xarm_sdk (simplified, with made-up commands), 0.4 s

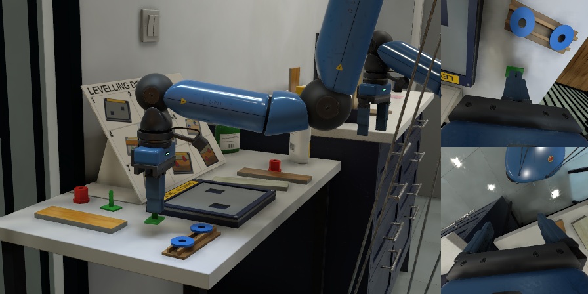R 279 -233 1025, 0 0 -100, 0 100 0, 94. L 388 451 939, 0 0 -100, -42 91 0, 2. Base. Camera -417 1165 1290, 65 -73 -21, -74 -67 2
right.set_servo_cartesian([279.3, -233.0, 1025.1, -180.0, 0.0, 180.0])
right.set_gripper_position(850)
left.set_servo_cartesian([388.3, 450.5, 938.8, -179.9, 0.2, -155.1])
left.set_gripper_position(18)
base.move(0.0, 0.0, 0.0)

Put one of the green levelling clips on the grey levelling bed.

right.set_servo_cartesian([279.2, -233.3, 1025.1, -180.0, 0.0, 180.0])
left.set_servo_cartesian([384.5, 418.7, 954.7, -180.0, 0.2, -138.5])
left.set_gripper_position(32)
base.move(0.2, 0.0, 0.0)
